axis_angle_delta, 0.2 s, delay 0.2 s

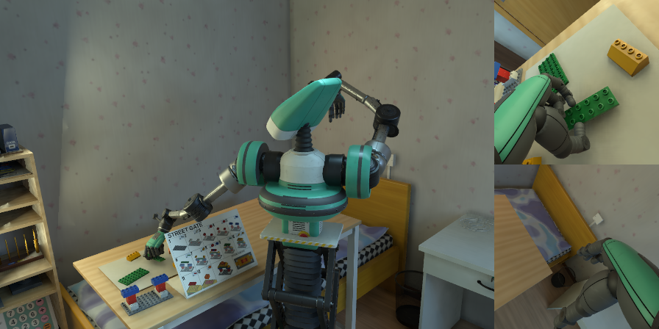R 529 -20 642, 0 0 -100, 100 0 0, 96, tips 15 -12 123, 21 106 124, 4 106 125, -13 107 122, -28 104 102. L 39 746 23, 1 -1 -100, 93 -36 1, 16, tips 17 -25 107, 17 -67 108, 6 -45 63, -10 -41 57, -22 -41 51. Base. Camera -1400 -326 971, 89 35 -27, 36 -93 -4

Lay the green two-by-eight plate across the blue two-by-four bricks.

right position: 0.0 0.0 0.0
left position: -4.0 1.4 5.1; rotation: 0.03 -0.01 -1.00 14.1; gripper: 0.1; thumb: 0.0 -0.8 -0.4; index: 0.1 0.7 -0.3; middle: 0.0 0.0 0.0; ring: 0.0 -0.2 -0.1; little: 0.0 -0.1 0.0
base: 0.0 0.0 0.0
